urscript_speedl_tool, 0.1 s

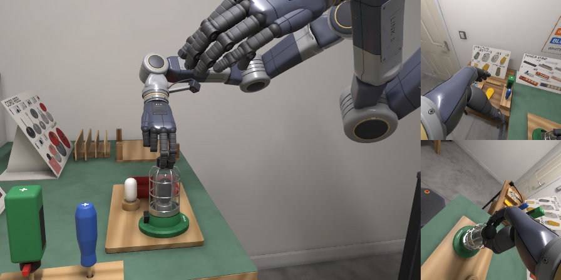R -96 239 766, 1 100 -1, 27 -1 -96, 31, tips 15 24 124, 23 70 125, 5 70 125, -10 42 56, -22 42 51. L 12 -1 459, -52 78 35, 63 7 77, 96, tips 15 12 123, 21 -106 124, 4 -106 125, -13 -107 122, -28 -104 102. Base. Camera 423, 1 23 97, 100 -5 0

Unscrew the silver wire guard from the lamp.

speedl(in_tool([0.007, 0.004, -0.001, -0.02, 0.00, -0.11]), a=5) # right
rq_move(208) # right
set_thumb([-0.010, -0.169, 0.040]) # right
set_index([0.011, 0.081, 0.020]) # right
set_middle([-0.018, 0.081, 0.031]) # right
set_ring([0.000, 0.000, 0.000]) # right
set_little([0.000, 0.000, 0.000]) # right
speedl(in_tool([0.000, 0.000, 0.000, 0.00, 0.00, 0.00]), a=5) # left
rq_move(0) # left
set_thumb([0.000, 0.000, 0.000]) # left
set_index([0.000, 0.000, 0.000]) # left
set_middle([0.000, 0.000, 0.000]) # left
set_ring([0.000, 0.000, 0.000]) # left
set_little([0.000, 0.000, 0.000]) # left
set_base([0.000, 0.000, 0.00])
